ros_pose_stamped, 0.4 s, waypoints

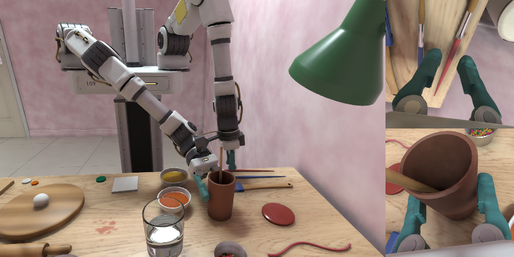R 519 275 57, 82 37 -44, 42 -91 0, 60. L 350 353 36, 0 15 -99, -100 4 0, 20. Camera 956 170 380, -93 9 -35, 9 100 1
right_pose: {position: {x: 0.5190, y: 0.2755, z: 0.0573}, orientation: {x: -0.828, y: -0.180, z: -0.518, w: 0.113}}
right_gripper: {position: 0.0598}
left_pose: {position: {x: 0.3505, y: 0.3531, z: 0.0358}, orientation: {x: -0.692, y: 0.718, z: 0.052, w: 0.054}}
left_gripper: {position: 0.0197}

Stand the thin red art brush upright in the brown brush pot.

right_pose: {position: {x: 0.5190, y: 0.2753, z: 0.0574}, orientation: {x: -0.828, y: -0.180, z: -0.519, w: 0.113}}
right_gripper: {position: 0.0503}
left_pose: {position: {x: 0.3497, y: 0.3512, z: 0.0256}, orientation: {x: -0.692, y: 0.718, z: 0.053, w: 0.055}}
